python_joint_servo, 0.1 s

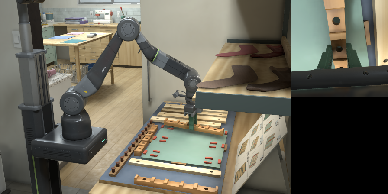R joints -16 46 74 6 58 -156, 620 108 59, 2 9 -100, 20 98 9, 27. Torso joints 444. Base. Camera 858 -1387 685, -29 91 -30, 96 30 -2
arm.servo_j([-0.272, 0.798, 1.295, 0.098, 1.005, -2.718])
arm.gripper.move(0.027)
torso.move(0.444)
base.move(0.000, 0.000, 0.000)

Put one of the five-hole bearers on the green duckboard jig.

arm.servo_j([-0.306, 0.816, 1.263, 0.112, 1.034, -2.855])
arm.gripper.move(0.000)
